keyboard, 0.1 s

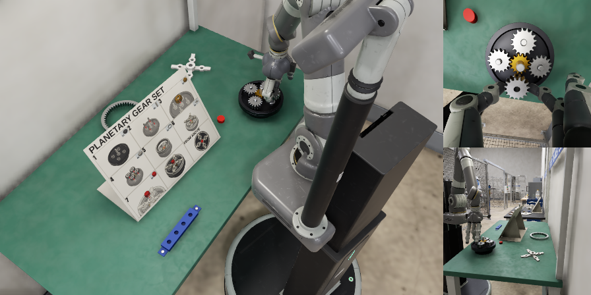R 177 1089 1023, 0 100 0, 44 0 90, 46, tips 0 -36 175, 30 106 172, 0 33 178, -30 99 175. Base. Camera 1199, 0 82 58, 100 1 0

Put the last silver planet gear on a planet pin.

> f3 x15
